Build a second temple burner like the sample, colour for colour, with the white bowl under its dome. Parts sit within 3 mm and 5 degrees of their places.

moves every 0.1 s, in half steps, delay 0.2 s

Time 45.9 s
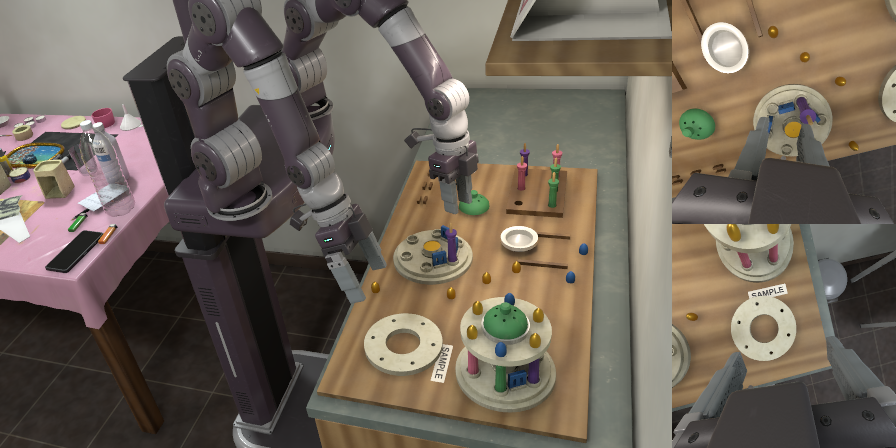C535 R488688466530591473461487409094e448573502 L537695530505600494430499429035e500591569

L578512599501468499500
L578514599501468499500
L577516597501470499500
L577516597501472499500
L574516594501472499500
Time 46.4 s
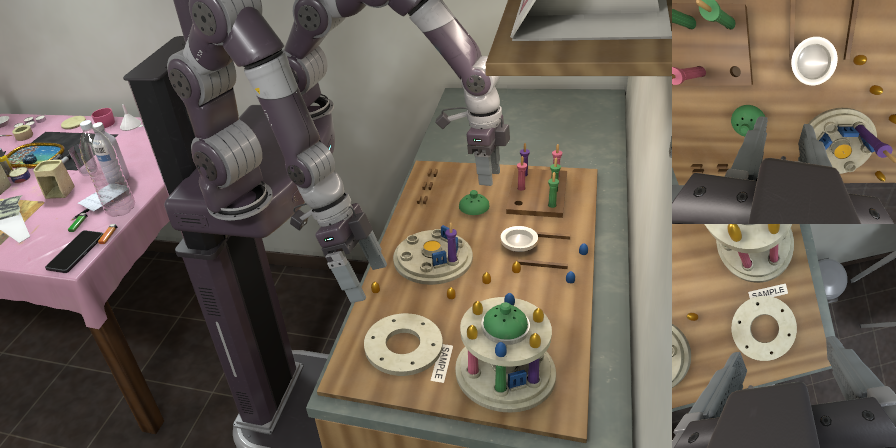C535 R488688467530591473461486409094e448573503 L558698555506600495453499412039e511593581

L568514587501474499500
L556512574501480499500
L542510556501486499500
L528506537501490499500
L516502521
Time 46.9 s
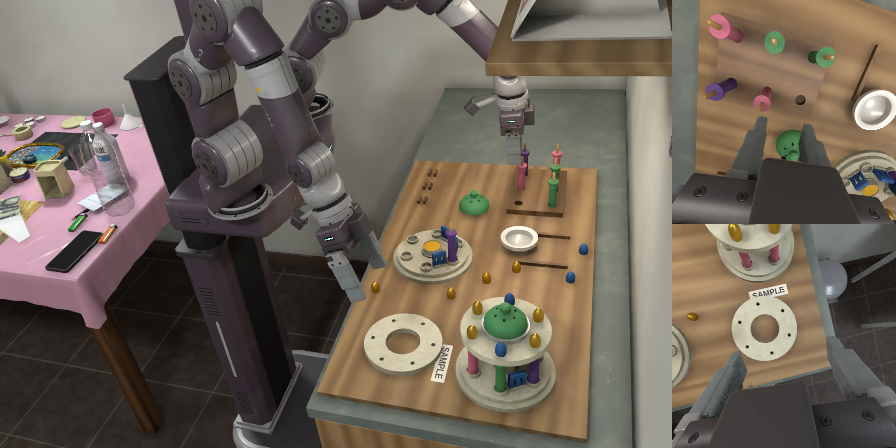C535 R489688467530591473461486409094e448573503 L577702577506600497475499403039e522601592

hold
hold
hold
hold
hold
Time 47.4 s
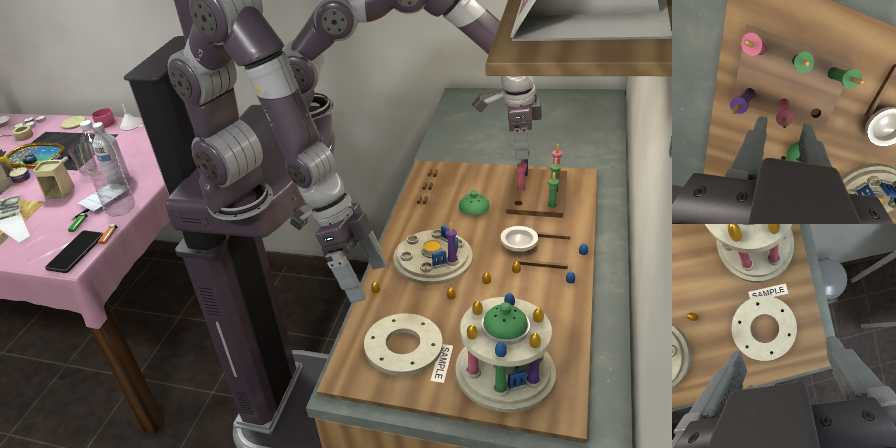C535 R488688467530591473461486409094e448573503 L581703583507600498479499402039e525603595

L499500499
hold
L497498500
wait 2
L499510501
L500522500
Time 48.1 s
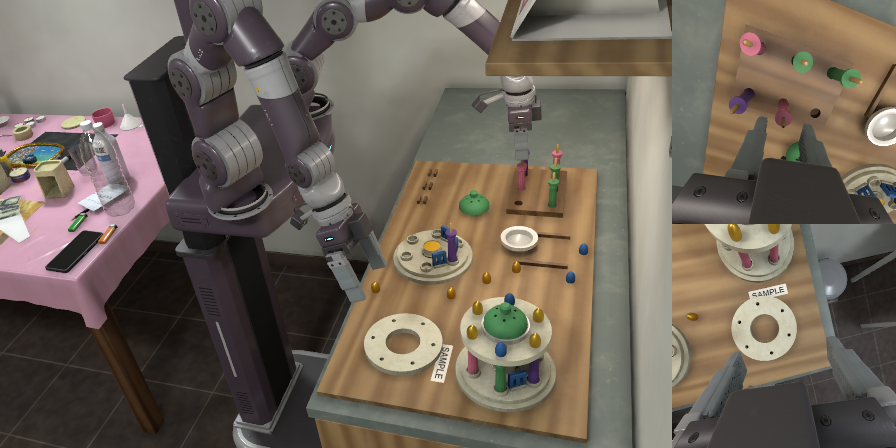C535 R489688467530591473461486409094e448573503 L581703582507600498479500402039e525603595

L500534500
L497538500
L496534501
L497526500
L499516501
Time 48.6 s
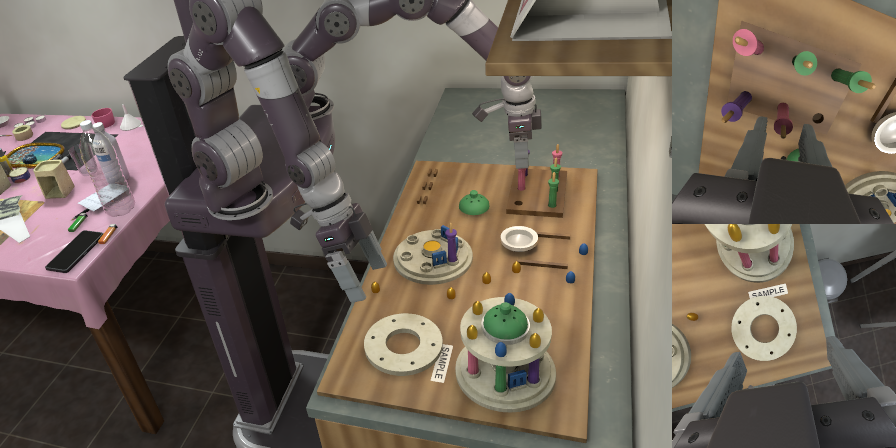C535 R488688467530591473461486409094e448573503 L581709582506600498479500402039e527607594

L499510501499498499478
hold
L497500500500500500500
hold
L497498500
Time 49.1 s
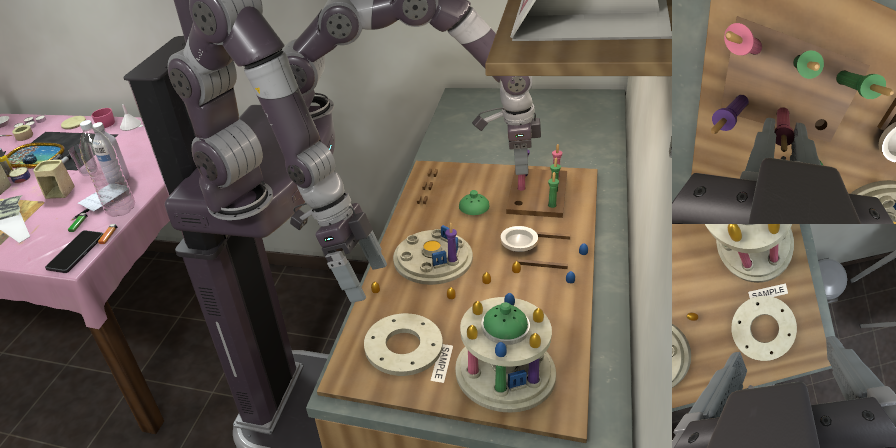C535 R488688467530591473461486409094e448573503 L581714582507600498480499402022e528610594

L497484500500500500494
L494468500
L485454492500502500500
L468448480500506500500
L441452459500514500500
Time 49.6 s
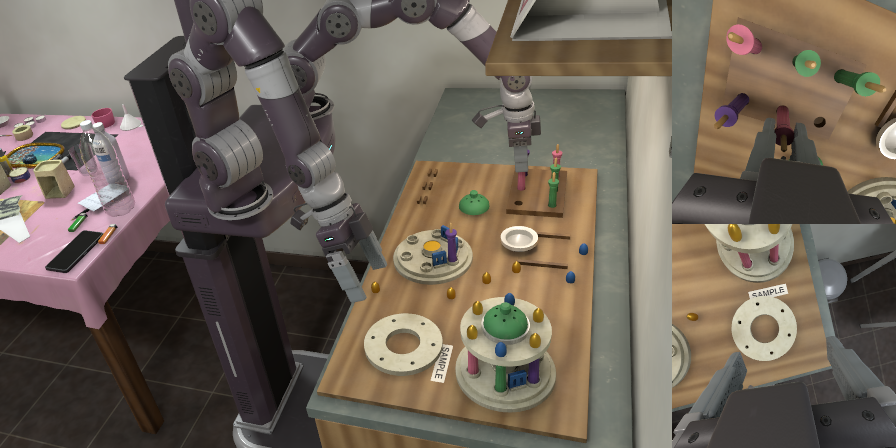C535 R489688467530591473461486409094e448573503 L581711582507600498479499402022e527608594

L415460439500520500500
L400468428501524501500
L393476424500528503500
L393482424499530501500
L393484424499532501500
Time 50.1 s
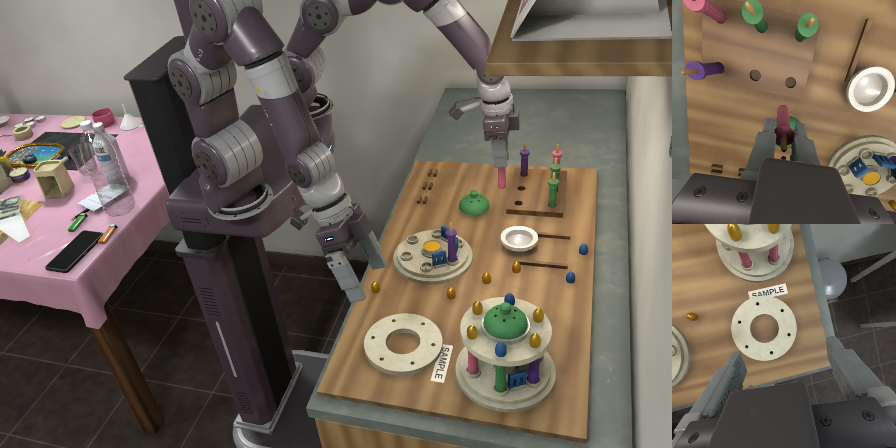C535 R488688467530591473461486409094e448573503 L567701572508600498469500405022e515594588

L392486425500534503500
L391488424500536503500
L391494424499538501500
L391498424499540501500
L393506427499540501500
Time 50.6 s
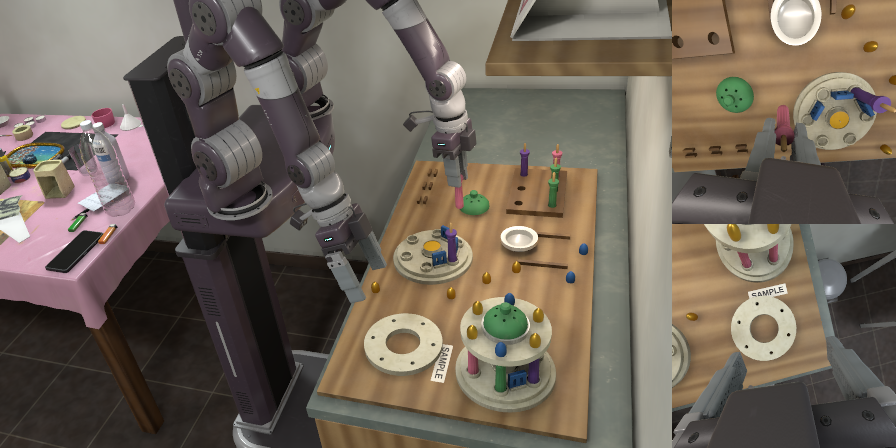C535 R488688467530591473461486409094e448573502 L539697552507600496443501418022e499586579

L399514430499538501500
L418526445499530501500
L438534459497522503500
L466534477497514503500
L486528491
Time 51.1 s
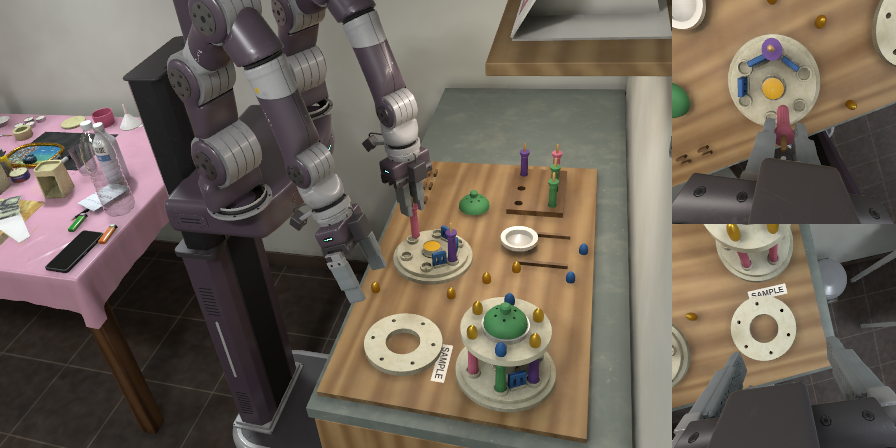C535 R488688466530591473461486409094e448573502 L511700532505600495418501443022e486586568

L497514500
L500504503500500500500
hold
hold
hold
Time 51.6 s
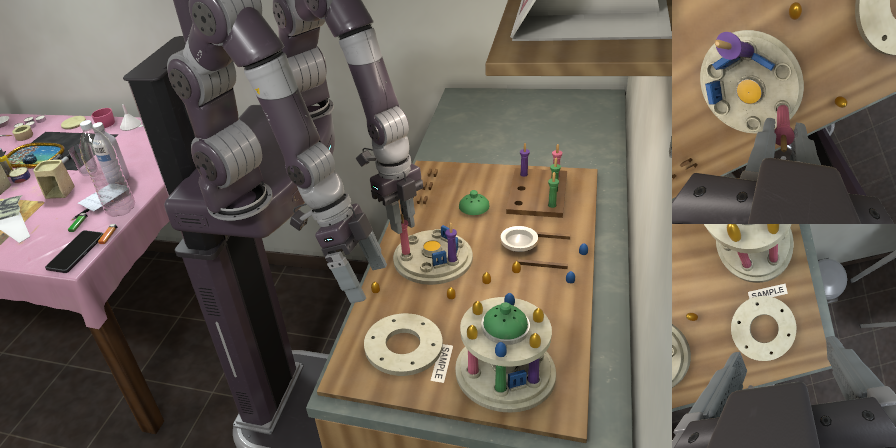C535 R488688467530591473461486409094e448573502 L506706529504600493414500449022e486590564

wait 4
L498500504
L500504506
L500506506
L498508504
L497508503
L499508501
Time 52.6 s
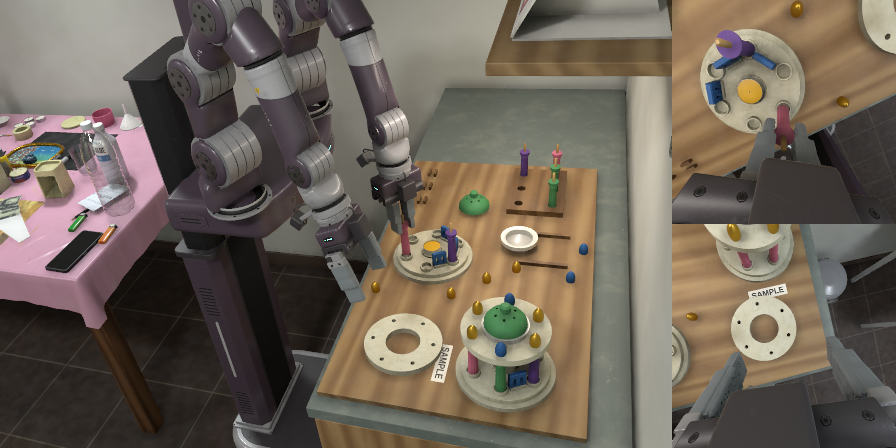C535 R488688467530591473461486409094e448573502 L507706529504600493414500449022e487590563

L499508501
L500508503
L500506503
hold
hold
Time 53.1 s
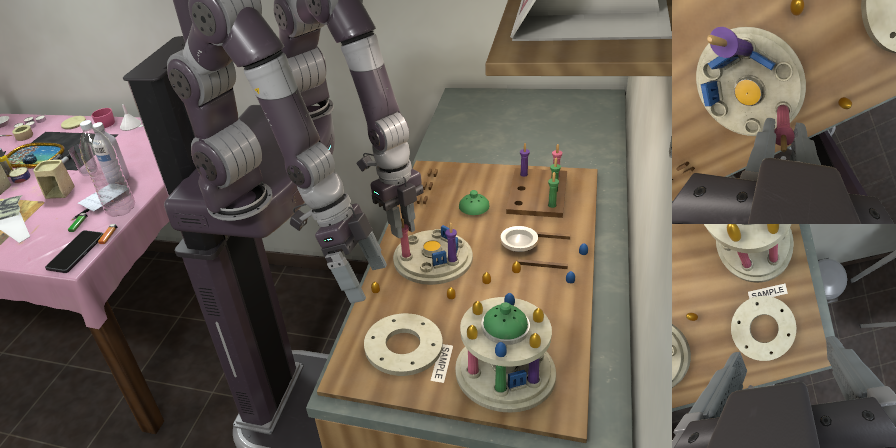C535 R488688467530591473461486409094e448573502 L506709529504600494414500449022e487592562

L499500501500500500513
hold
L500500503
hold
L500492503
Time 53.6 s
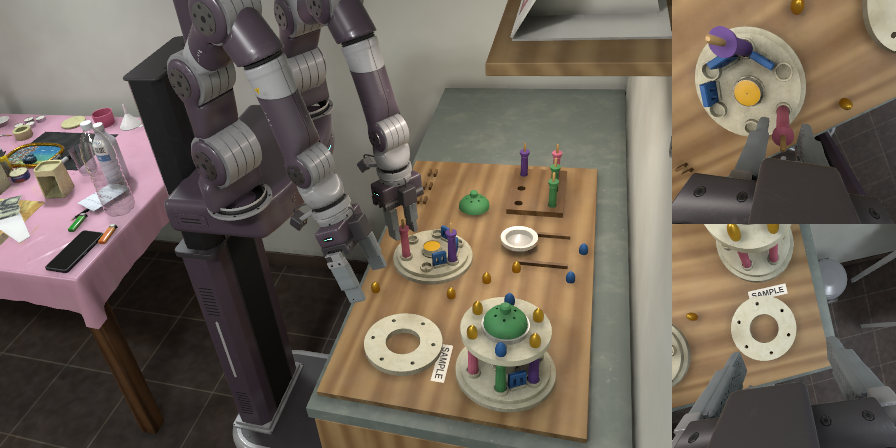C535 R488688467530591473461486409094e448573502 L506710529503600493414500449035e487593562

L499478501
L499460501
L497446503
L512444508500496500500
L535452515499488499500
